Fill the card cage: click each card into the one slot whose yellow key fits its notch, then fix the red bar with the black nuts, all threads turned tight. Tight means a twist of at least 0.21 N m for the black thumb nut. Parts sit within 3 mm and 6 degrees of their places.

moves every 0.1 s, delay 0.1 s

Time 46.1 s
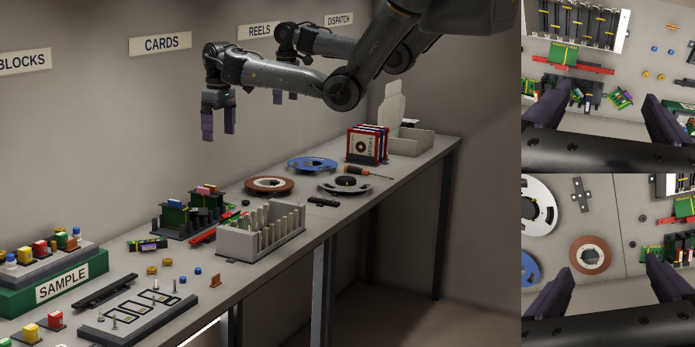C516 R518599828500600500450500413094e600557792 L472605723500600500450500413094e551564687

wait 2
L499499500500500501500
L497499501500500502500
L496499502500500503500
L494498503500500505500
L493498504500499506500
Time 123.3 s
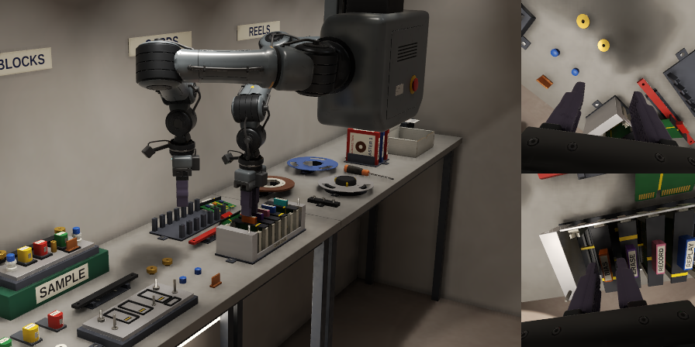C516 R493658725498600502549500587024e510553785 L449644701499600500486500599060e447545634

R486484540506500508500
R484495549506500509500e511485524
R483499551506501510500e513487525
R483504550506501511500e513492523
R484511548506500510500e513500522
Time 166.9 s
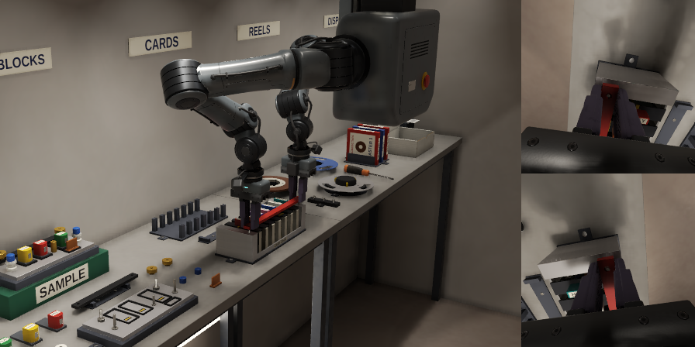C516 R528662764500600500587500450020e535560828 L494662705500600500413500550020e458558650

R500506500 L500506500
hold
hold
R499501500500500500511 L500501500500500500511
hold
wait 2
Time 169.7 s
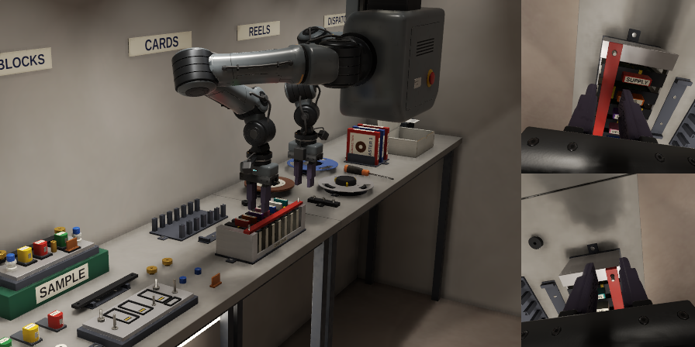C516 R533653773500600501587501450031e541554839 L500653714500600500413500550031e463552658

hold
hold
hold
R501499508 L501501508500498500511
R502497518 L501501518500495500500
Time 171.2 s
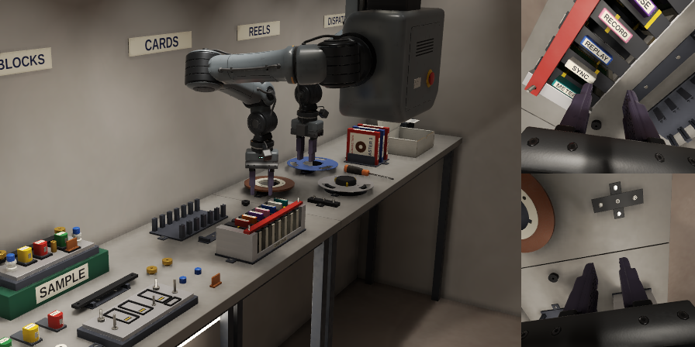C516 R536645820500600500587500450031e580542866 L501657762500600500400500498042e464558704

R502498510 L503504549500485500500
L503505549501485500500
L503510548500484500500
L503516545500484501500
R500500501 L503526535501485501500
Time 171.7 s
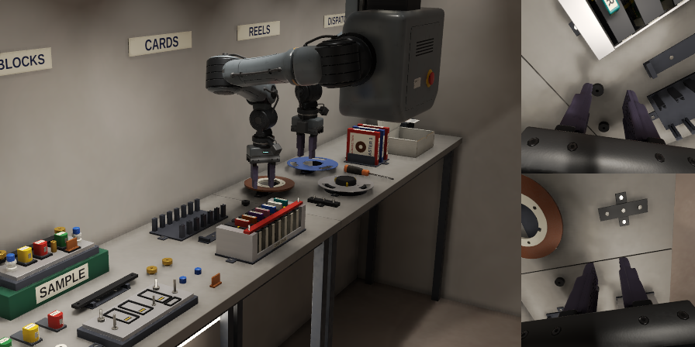C516 R536644823500600500587500450031e585542867 L502661790500600500405500468042e476563725

L501534523501486500500e523519520
L499530512500490500500e517516511
L499520504500494501500e509513503
L499511500501497501500e503508501
L499504500501499500500e499501498
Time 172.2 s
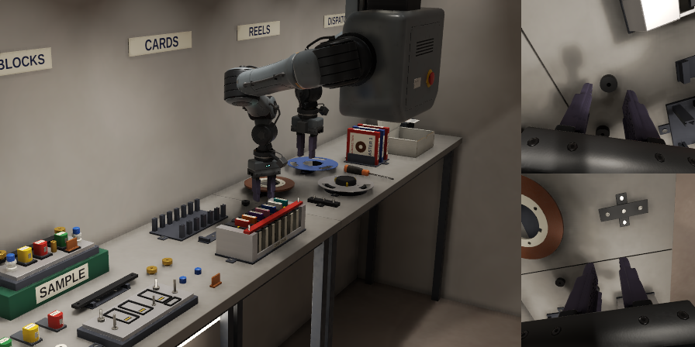C516 R536644824500600500587500450031e585542867 L502674799500600500413500450042e487572735

hold
hold
L500504499
L500509500
L500515500
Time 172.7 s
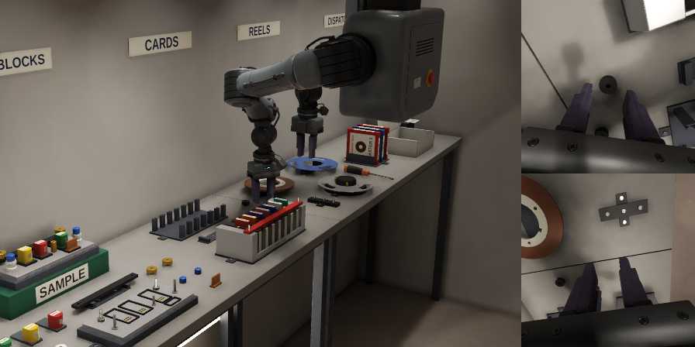C516 R536644824500600500587500450031e585542867 L502676799500600500414500450042e487573735

L500519500
L500518500
L500515500
L499510500500500501500
L500506500
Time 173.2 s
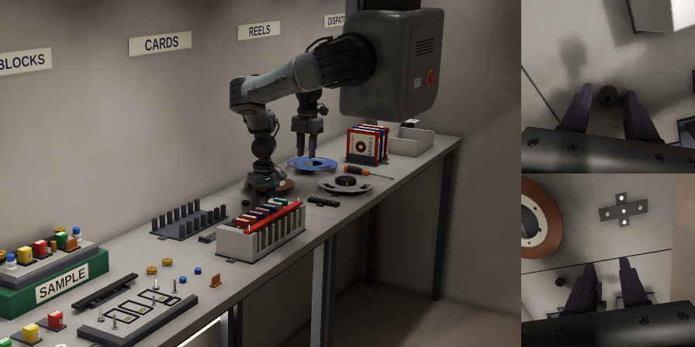C516 R536644824500600500587500450031e585542867 L502685799500600500414500450042e491578736

hold
hold
L499500500500500500460
L499500500500500500460
L500500500500500500460
hold
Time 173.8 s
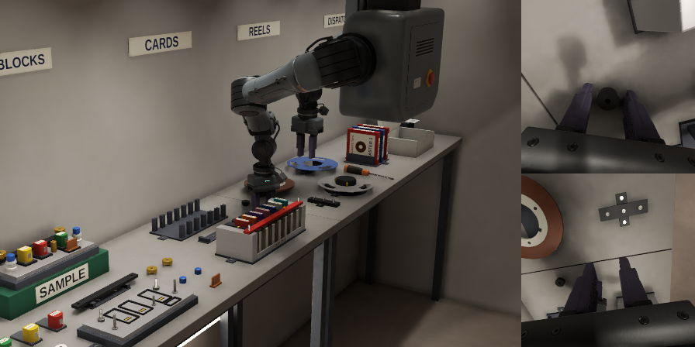C516 R536644824500600500587500450031e585542867 L502686799499600500414500450042e491579736

L500500500500500500465
hold
hold
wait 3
R497502500500495500511 L500497500
R493505500500489500500 L500493500
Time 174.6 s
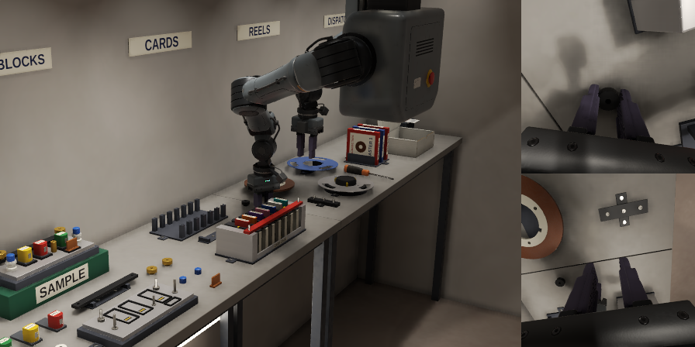C516 R536644824500600500587500451031e585542867 L502686799499600500414500450026e491579736

R487508499500481500500 L500485500
R482511499500474500500 L500476500
R480512500500471500500 L499466497500497500500e485480495
R479512500500469500500 L498458493500494500500e481477492
R479513499500468500500 L498457482499493499500e475478481
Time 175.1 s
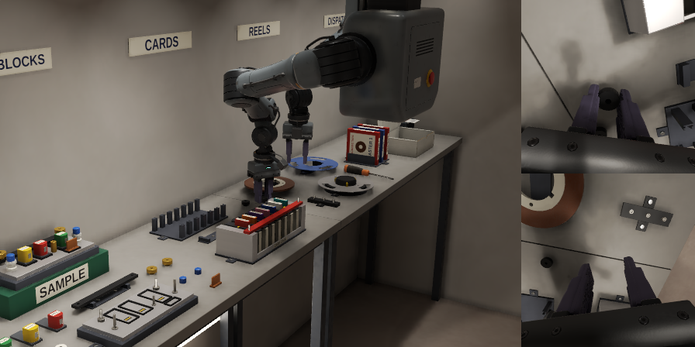C516 R528650823500600500600500494042e577543865 L502673798499600501415499447026e486573735

R479513499500468500500 L497462469499493499500e471483472
R479513499500467500500e478500490 L494474458500492500500e470482467
R479513499500467500500 L494486450500492500500e471483462
R479512499500468500500e484510492 L494493446499492499500e475490460
R479513499500468500500 L494496446499492499500e478497456
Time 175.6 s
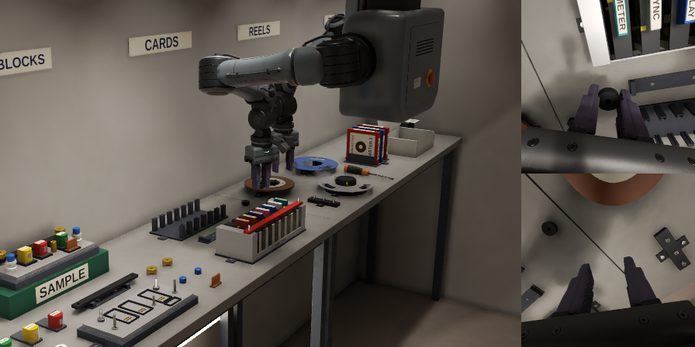C516 R516657823500600500584499554042e565544859 L500657777499600501424500435026e471563718

R480514500500468500500 L495497447499492499500e481497455
R479513500500468501500 L494496447500492500500e484486458
R479513499500468501500e486512491 L493496447500492500500e487485457
R479513499500468500500e486514490 L494496446499492499500e490491453
R480513499500468500500 L495496446499492499500e493495449
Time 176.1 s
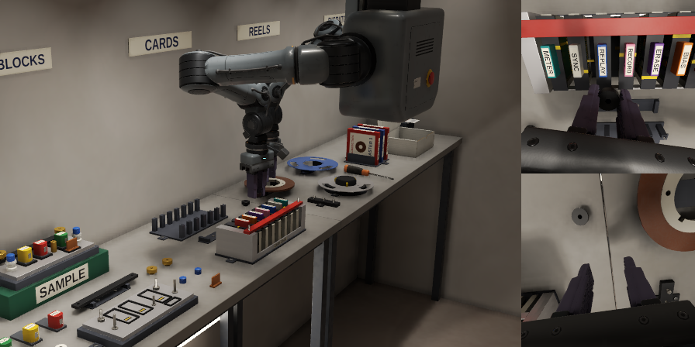C516 R504665822500600500538500593042e555550853 L497655747500600500435500424026e462557693

R479512500500467500500 L493496447500492500500e497495446
R478512500500467500500 L493496447500492500500
R479513499499468500500e486512486 L494496448500493500500
R481513499499470500500e489513487 L494497450499493500500
R483512500500472501500e488511487 L495497454499493500500
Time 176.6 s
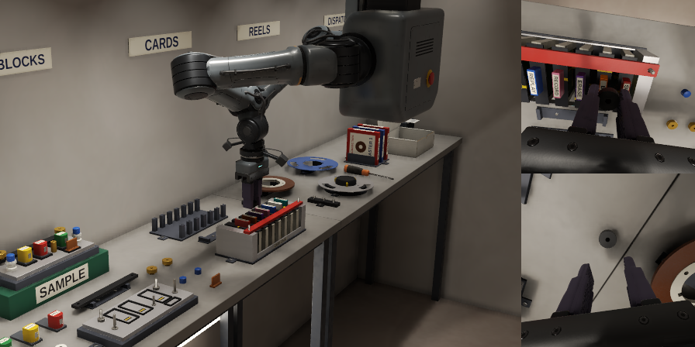C516 R493672821501600499477501597042e546554844 L495653718500600500447500415026e462555662

R485508500500478501500e492510490 L496497465500495500500
R491505500500486500500e494508493 L497498477500496500500
R496502501501493500500 L499499490
L500500498
hold
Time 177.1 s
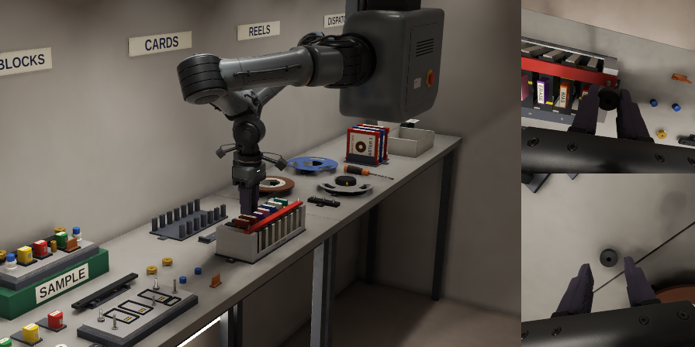C516 R487675821501600500449501586042e541558839 L494652704500600500454500411026e469553641

hold
R500504500
R500509500499501500500
R500515500
R500519501500501501500
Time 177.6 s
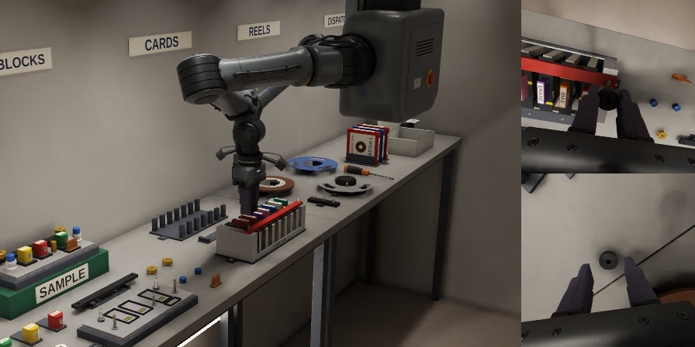C516 R487678821501600499450501587042e541560838 L494652704500600500454500411026e469553642

R500518500
R500514500
R499510500e502512498
R499506500e504510500
Re501506500
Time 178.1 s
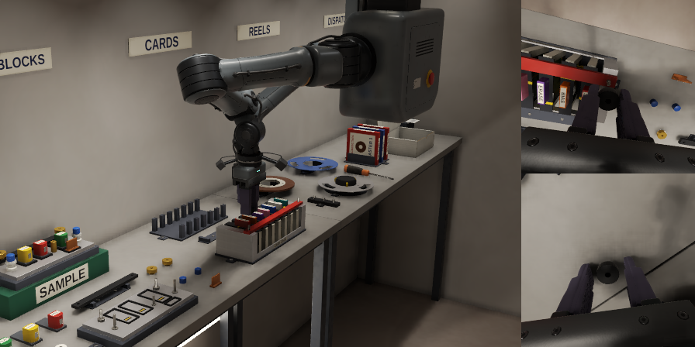C516 R487686821500600499451501587042e541567836 L494652704500600500454500411026e469553642

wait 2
R500500500500500500460
R500500500500500500460
R500500500500500500460
hold
R500500500500500500468
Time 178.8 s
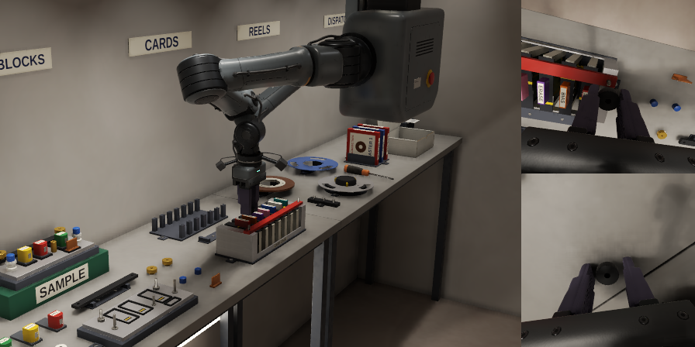C516 R487686821500600499451500587032e542568836 L494652704500600500454500411026e469553642

hold
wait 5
R500497500
R500493500
R500485500
R501479498500498500500
